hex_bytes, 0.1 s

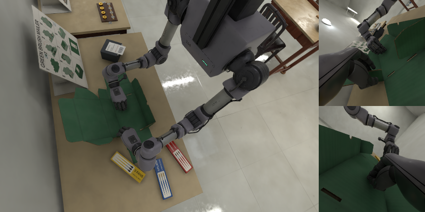R -64 924 379, 17 90 -40, 40 -43 -81, 0, tips 12 47 120, 21 52 126, 5 54 126, -11 51 122, -29 52 109. L -35 869 194, -39 90 20, 37 36 -86, 24, tips 15 -27 124, 22 -67 126, 5 -67 126, -13 -67 122, -32 -67 109. Base. Camera 1718, 15 91 40, 99 -17 0

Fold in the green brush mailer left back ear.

800800800800800800FF381A8AA7B17F379A7CE8007CB7DA800800800800800800800800800800800800C01800800800800800800800800800800800800800800800800800800
